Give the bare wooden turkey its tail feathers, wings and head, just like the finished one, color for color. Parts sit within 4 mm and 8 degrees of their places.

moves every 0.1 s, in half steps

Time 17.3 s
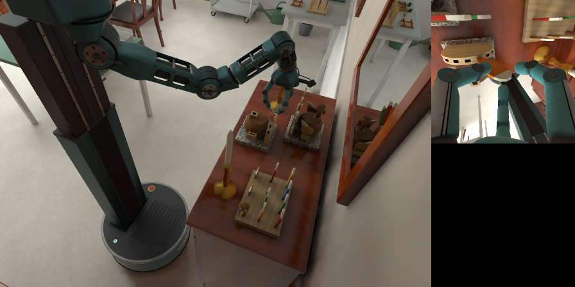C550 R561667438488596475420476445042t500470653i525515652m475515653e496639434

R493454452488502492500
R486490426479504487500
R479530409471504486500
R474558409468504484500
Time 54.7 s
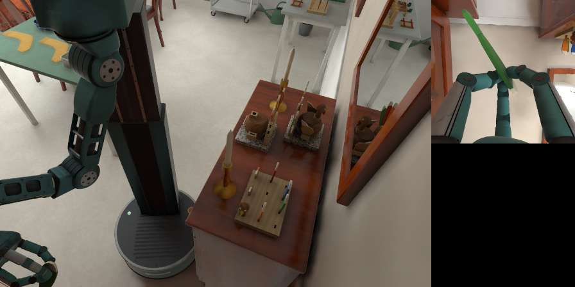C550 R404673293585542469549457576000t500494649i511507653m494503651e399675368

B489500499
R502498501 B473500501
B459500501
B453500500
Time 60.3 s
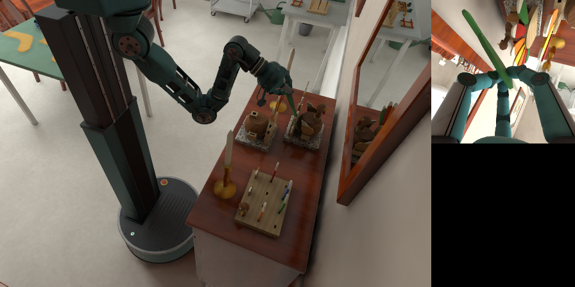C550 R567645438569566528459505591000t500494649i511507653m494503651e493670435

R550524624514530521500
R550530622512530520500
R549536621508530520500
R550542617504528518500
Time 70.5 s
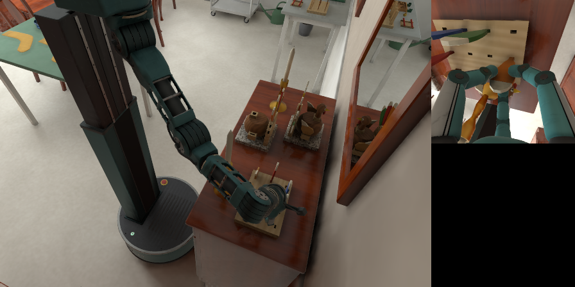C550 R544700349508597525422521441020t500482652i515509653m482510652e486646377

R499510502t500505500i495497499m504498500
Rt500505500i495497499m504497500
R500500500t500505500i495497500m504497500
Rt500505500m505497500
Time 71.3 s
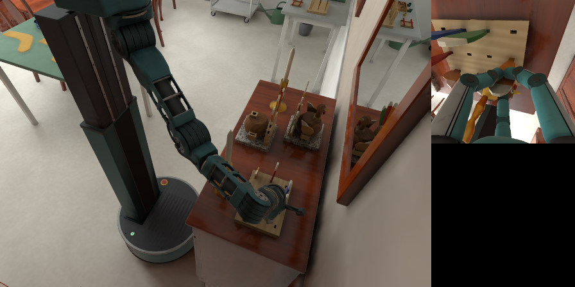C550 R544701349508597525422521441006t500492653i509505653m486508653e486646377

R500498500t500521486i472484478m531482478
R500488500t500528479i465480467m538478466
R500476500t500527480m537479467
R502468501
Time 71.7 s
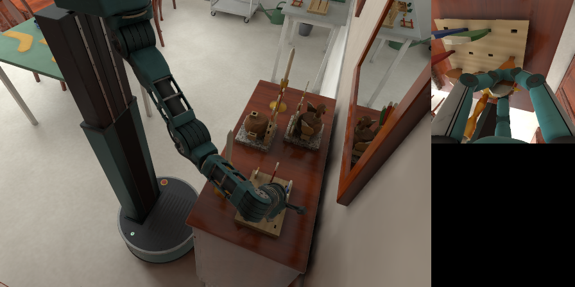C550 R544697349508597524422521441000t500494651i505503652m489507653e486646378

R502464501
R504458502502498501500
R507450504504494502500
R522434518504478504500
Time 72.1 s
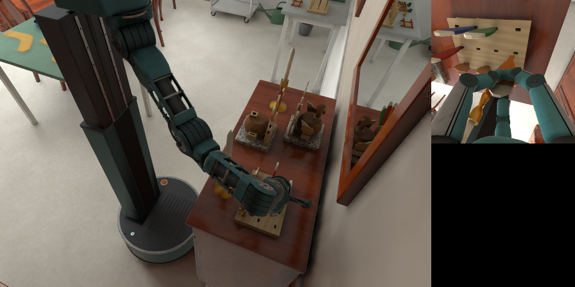C550 R545690350507596526423521440000t500494651i505503652m489507653e487644377

R540426536504462509500
R557428565496450516500
R568440588484446519500
R572460606478452516500
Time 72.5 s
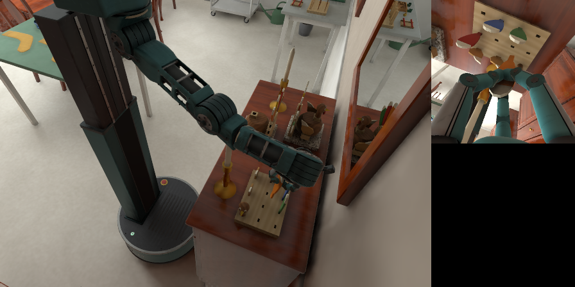C550 R557674364487597519448510415000t500494651i505503652m489507653e503624379

R569480611478460512500
R563494615480470508500
R559496615483476503500
R553496617482488500500
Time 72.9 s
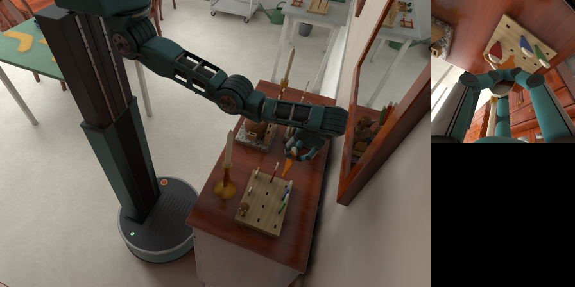C550 R570673387480598502466495406000t500494651i505503652m489507653e515621396

R548490618479498498500
R536482624479510498500
R524474624479520498500
R511470624481528497500
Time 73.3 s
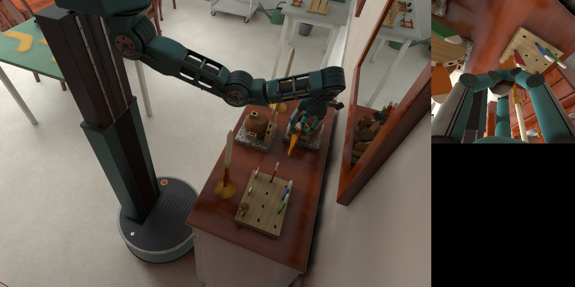C550 R577669412480597488458481411000t500494651i505503652m489507653e520630415

R504466625485530495500
R499464623488532492500
R497462622492532489500
R499466623496530485500
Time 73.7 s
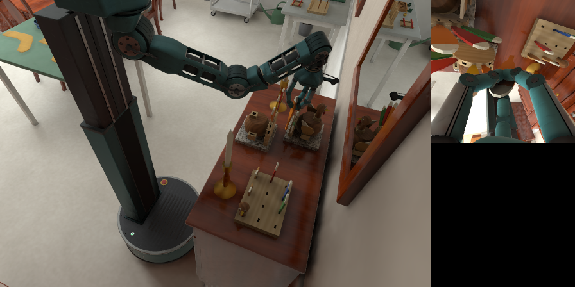C550 R577662435483597485440477423000t500494651i505503652m489507653e520636432

R504472625502526479500
R507482624507522472500
R503496618507520472500
R485520591505518487500
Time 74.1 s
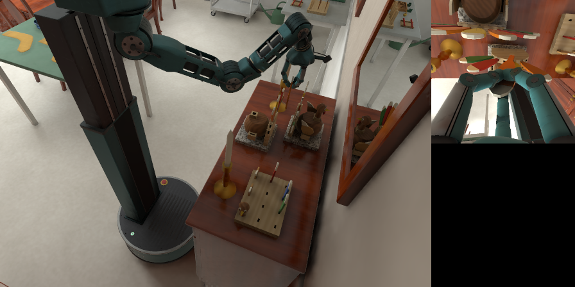C550 R578658461498599489425491434000t500494651i505503652m489507653e516642447

R468540558501516503500
R473544522498510508500
R487536500
R497520492
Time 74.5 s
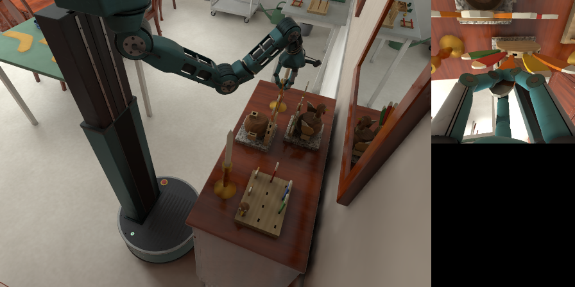C550 R573667468495599489421490440000t500494651i505503652m489507653e512648452

hold
hold
hold
R495502497
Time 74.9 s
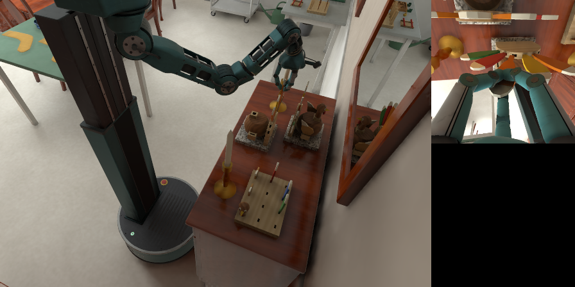C550 R573667467495599489421490440000t500494651i505503652m489507653e511649451

R490506493
R493508492
R496508494
R498510495
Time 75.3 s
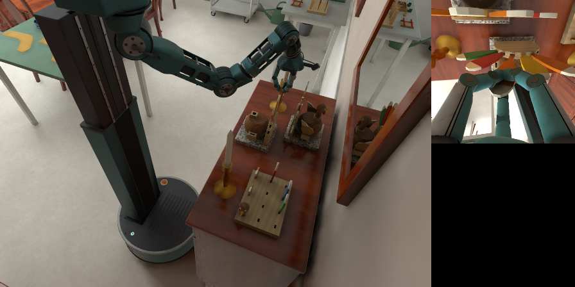C550 R572669466495599489421490440000t500494651i505503652m489507653e510650451

R497512496
hold
hold
hold
R500510496
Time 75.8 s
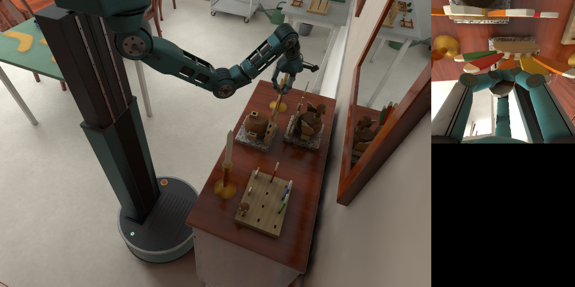C550 R572670466495599489421490440000t500494651i505503652m489507653e510651450

R499520493
R499524493
R499522493
R501518494
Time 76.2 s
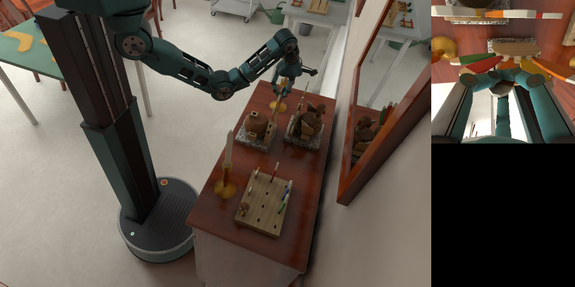C550 R572674464495599489421490440000t500494651i505503652m489507653e508654449

R500514496
hold
Rm536479468
hold
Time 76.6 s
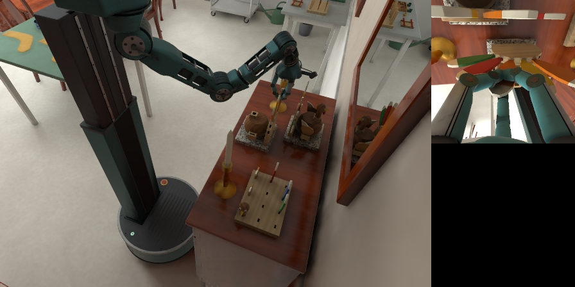C550 R572676464495599489421490440000t500494651i505503651m489507653e507655449

hold
R501504498t500522483i471483473m533481472
Rt500507493i487492488m518490487
R499504497t500489500i508504499m498501498
Rt500482502i516509501m491505500
Rt500482503i518510503m489506501
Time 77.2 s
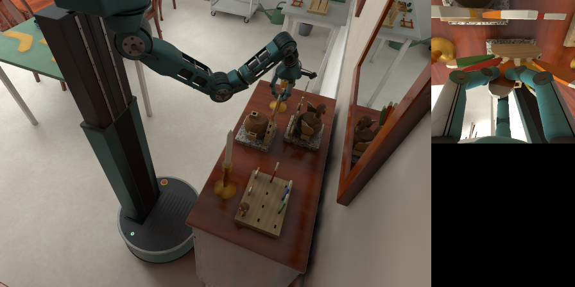C550 R572676464495599489421490440019t500481652i514508651m484509652e507655449

Ri514508503
R500500500t500497500i505503501m496502500
Rt500501500i499500500
Ri498499500m501499500
hold
R500498500t500497500i503501500m498501500
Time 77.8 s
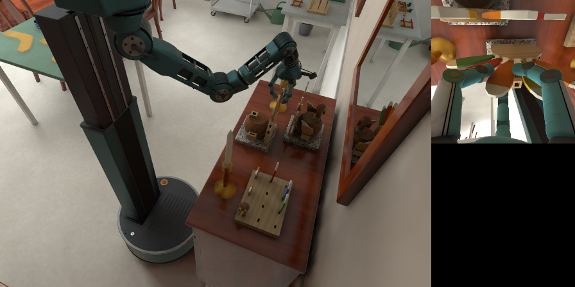C550 R572676464495599489421490440033t500476653i521512653m478512652e507655449

R501488503t500494500i505503500m496503500
R503474508t500495500
R504460511
R504450509
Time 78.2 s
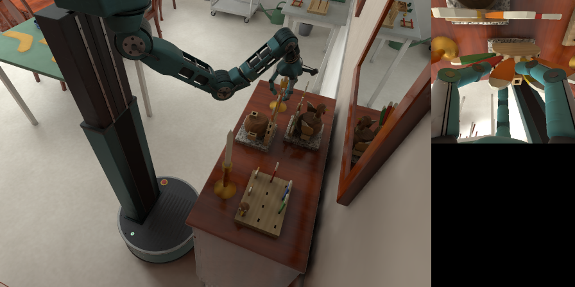C550 R572672465495599489421490440043t500470653i526515653m475515652e509652450

R503434490496498498500
R501422467494496495500
R499434430488494492500
R499458401484494492500
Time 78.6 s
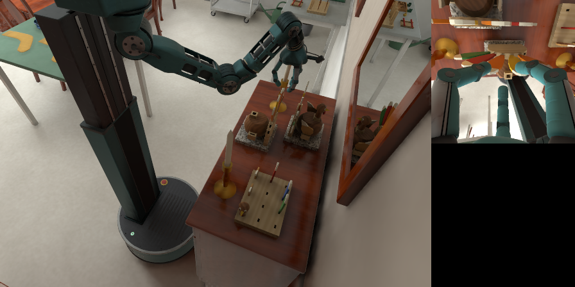C550 R573658458499599485422490438043t500470653i526515653m474515652e514646448

R496492384480498495500
R495518381479500496500
R491542385479502501500
R487554393481502506500
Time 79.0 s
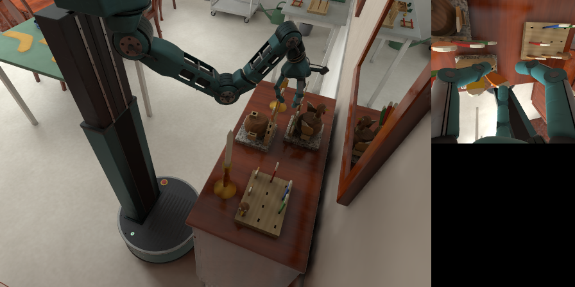C550 R572659437503596473422485439043t500470653i526515653m474515652e512650438

R484564398483504512500
R483568402484504514500
R480572402486506515500
R479572404487504518500
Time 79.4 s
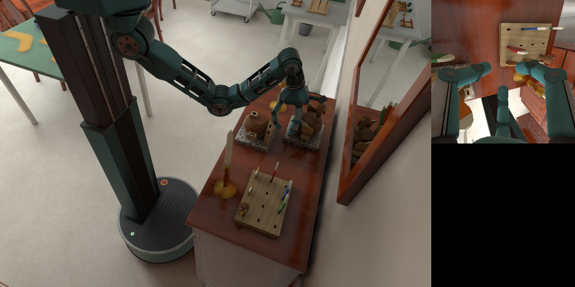C550 R567674413492592461422470445043t500470653i526515653m474515652e507657430

R480570411489504517500
R482564421490502515500
R485548441494502512500
R489532461495502509500
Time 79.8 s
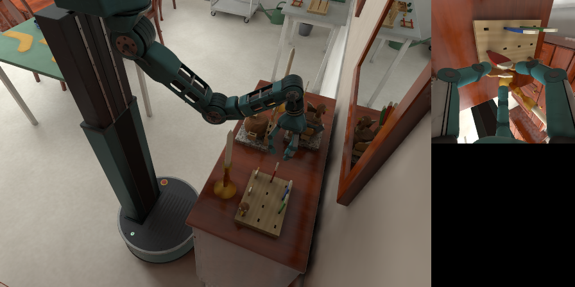C550 R563687396481587455426457449043t500470653i526515653m474515652e504659424

R495514479
hold
hold
hold
hold
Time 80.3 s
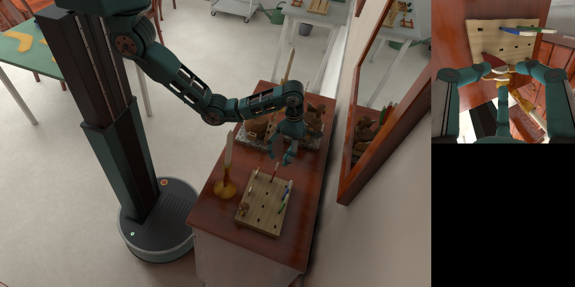C550 R562688393479586454426455450043t500470653i526515653m474515652e503660423

R499514497t500503500i497498500m502499500
R498530495t500505500i495497500m504498500
R497538492t500505500
R496536491t500505500i495497500m504498500
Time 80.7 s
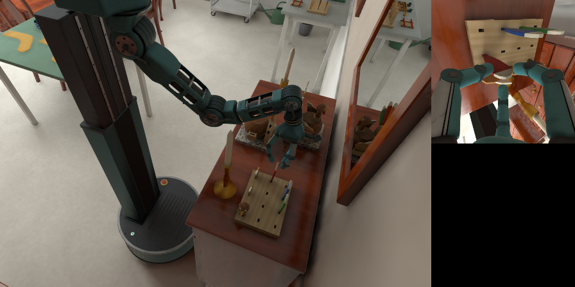C550 R562693393479586454426455450035t500475653i522513653m477513652e502661423

R495534493t500505500i495497500m504498500
R496530494t500505500i495497500m504498500
R498522495t500505500i495497500m504498500
R497516496t500505500i495497500m504498500
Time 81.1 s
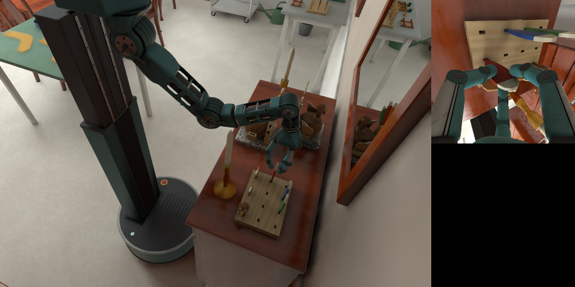C550 R561699391479586454426455450025t500480653i518510653m481511652e499663422

R498510499t500505500i495497500m504498500
Rt500505500i495497500m504497500
Rt500505500i495497500m504497500
Rt500505500i495497500m504497500
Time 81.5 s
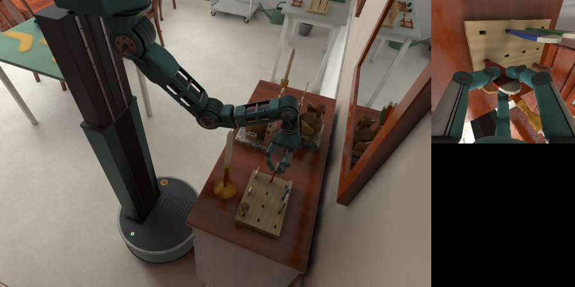C550 R561701391479586454426455450012t500487653i511507653m486508653e499664422

Rt500505500i495497500m505497500
Rt500506500i494497500m501500500
Rt500504499i499499499
Rt500511494i485491490m516491490
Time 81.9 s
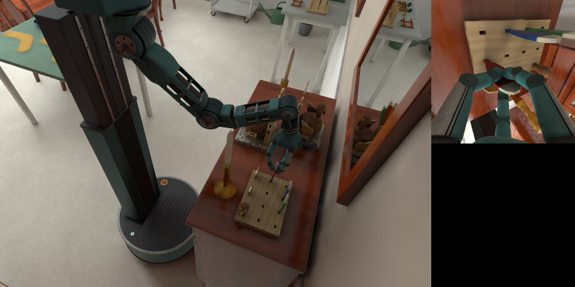C550 R561701391479586454426456450006t500492653i508504654m486508654e499664422

R500498500t500520486i473484477m530483478
R500488500t500527480i465480466m538478467
R500476500t500526480m536479468
R501468498
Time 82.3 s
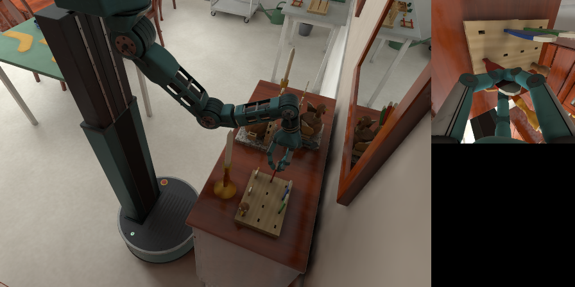C550 R561698391479586454426455450000t500494651i505503652m489507652e499663422

R501464498i467481468m536480469
R499456502503500499500
R497444510509500496500
R487432534525504486500
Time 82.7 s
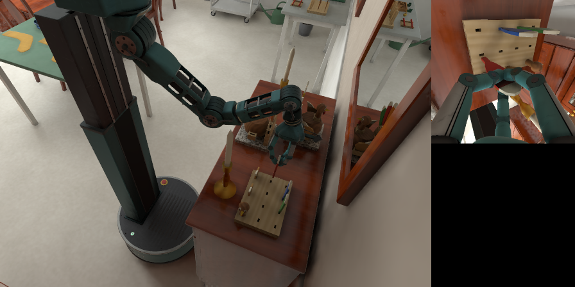C550 R561691391480587455426457449000t500494651i505503652m489507652e502661421

R476424562543506472500
R463424587559506467500
R459436598568502467500
R468462594567498473500
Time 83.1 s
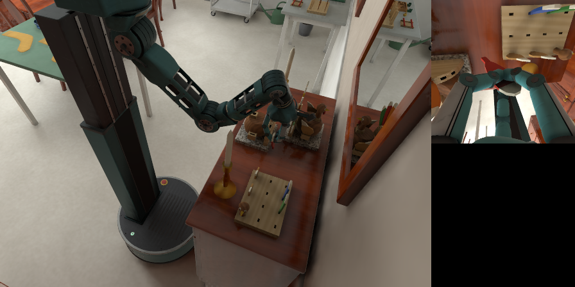C550 R556675409501600492419496442000t500494651i505503652m489507652e497664417

R482488580561494481500
R495510558540494491500
R504522536520498497500
R506518519
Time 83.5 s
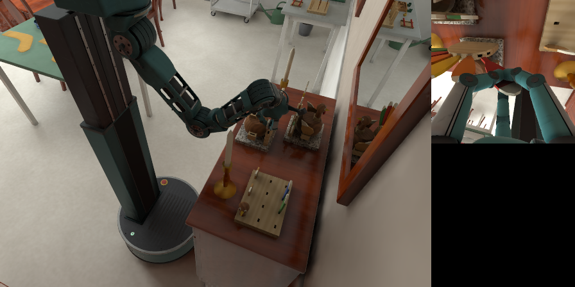C550 R554675422510597522421521442000t500494651i505503652m489507652e491669416

hold
hold
hold
R500504500
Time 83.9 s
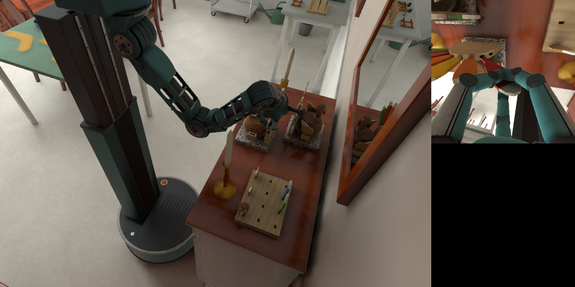C550 R554676423510597522421521442000t500494651i505503652m489507652e490669417

R500510504
R501512507
R503510508
R503508508
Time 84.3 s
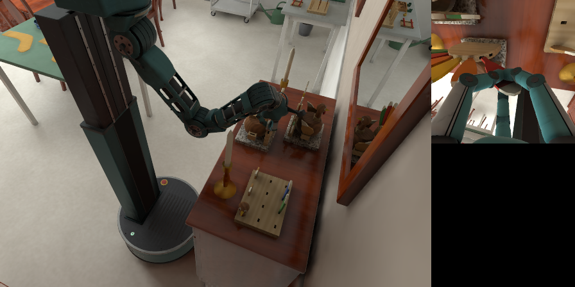C550 R554677424510597522421521442000t500494651i505503652m489507652e489670418

R503508508
R502506505
hold
hold
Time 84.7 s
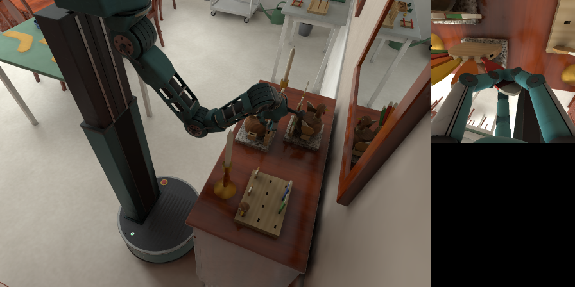C550 R555679425510597522421521442000t500494651i505503652m489507652e489671419

hold
R504506506
R506512514
R509516518
R508514515
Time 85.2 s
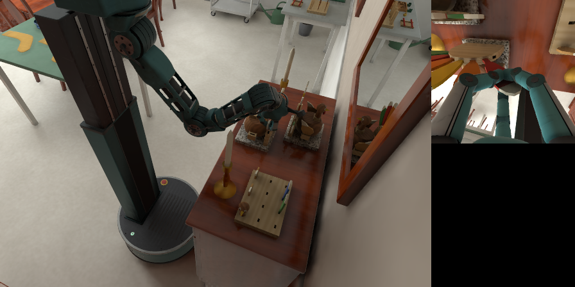C550 R556681427510597522421521442000t500494651i505503652m489507652e489671420

R507512513
R504508509
R502506505
hold
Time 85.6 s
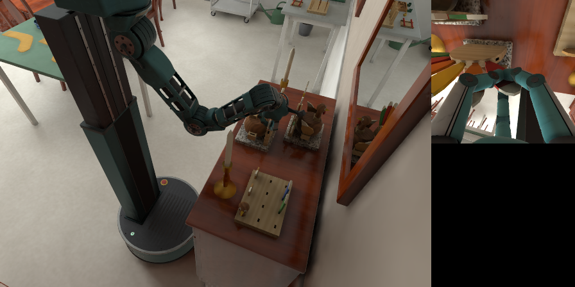C550 R557683429509597522421521442000t500494651i505503651m489507652e488672421

hold
R502500501
Rt500520487i473485478m529484479
Rt500507496i490494494m511494494
R502502501t500499500i501500500m499500500
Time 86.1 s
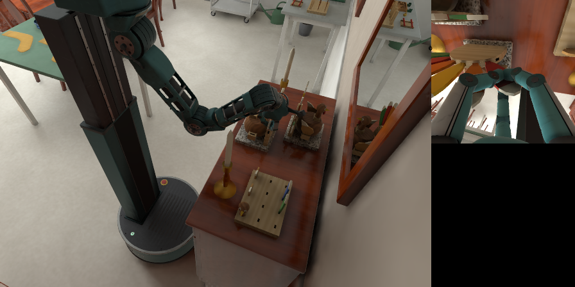C550 R557683429510597522421521442002t500493651i506503652m488507653e488672421

Rt500499500
R501502503t500499500i501501500m499500500
Rt500498499i501501499m499500499
Rt500494499i506503499m496502499
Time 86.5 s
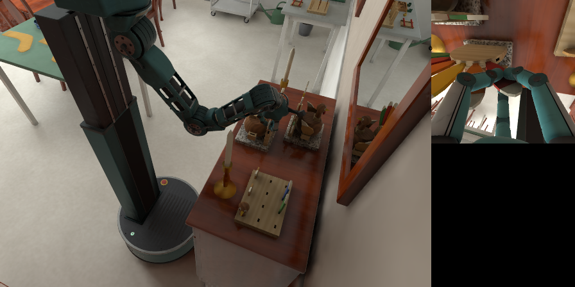C550 R557683430510597522421521442007t500491651i508505652m486508653e488672422

Rt500487500i511507500m491505499
Rt500486502i513507501m490506500
Ri509505501m494503500
Rm500500501
